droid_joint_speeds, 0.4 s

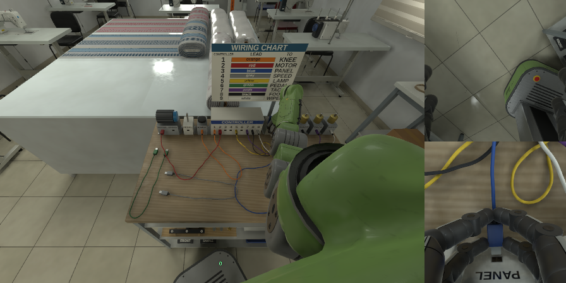R joints 50 47 16 33 137 123 28, 457 -648 50, -4 2 -100, 51 86 0, 0, tips 19 -8 145, 18 5 147, -18 15 147, -18 -15 147. L joints 54 -18 55 77 62 -150 120, 299 498 26, 0 0 -100, 38 -93 0, 126, tips 18 74 147, 18 -74 147, -18 -74 147, -18 74 147. Torso joints 726. Base. Head -30 50. Camera 100 -40 719, 56 -32 -76, -50 -87 0

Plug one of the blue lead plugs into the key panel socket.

[0.01, -0.08, 0.11, -0.01, -0.13, 0.17, -0.11, 1.00, 0.000, 0.000, 0.000, 0.000, 0.000, 0.000, 0.000, 0.000, 0.000, 0.000, 0.000, 0.000, 0.00, 0.00, 0.00, 0.00, 0.00, 0.00, 0.00, 0.00, 0.000, 0.000, 0.000, 0.000, 0.000, 0.000, 0.000, 0.000, 0.000, 0.000, 0.000, 0.000, 0.000, 0.000, 0.000, 0.000, 0.00, 0.00]
